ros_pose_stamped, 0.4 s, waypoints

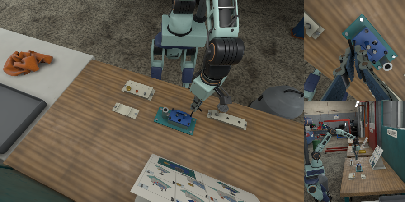R 582 32 147, 0 0 -100, 68 -73 0, 4. Base. Camera 888 -139 681, -52 -1 -85, -4 100 1
pose: {position: {x: 0.5823, y: 0.0321, z: 0.1474}, orientation: {x: -0.931, y: -0.364, z: 0.000, w: 0.001}}
gripper: {position: 0.0038}
base: {forward: 0.0000, left: 0.0000, turn_left: 0.000}

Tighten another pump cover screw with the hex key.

pose: {position: {x: 0.5824, y: 0.0322, z: 0.1435}, orientation: {x: -0.995, y: -0.095, z: -0.002, w: -0.002}}
gripper: {position: 0.0004}
base: {forward: 0.0006, left: -0.0004, turn_left: 0.000}
